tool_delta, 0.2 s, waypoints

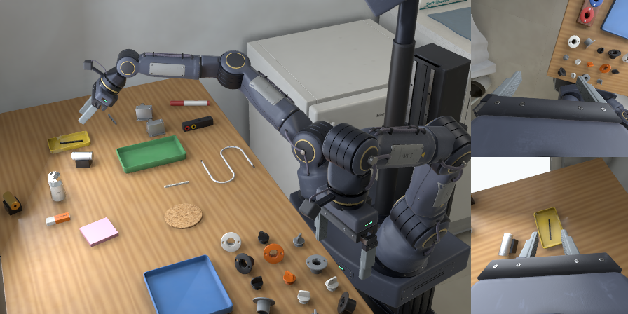R -500 968 1662, -70 71 -10, -15 0 99, 45. L 165 789 838, 0 100 0, -53 0 85, 110. Base. Camera 1065, -2 57 82, 100 4 0

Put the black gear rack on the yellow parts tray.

R499500467500500500505 L500500500500500500500 B500500500
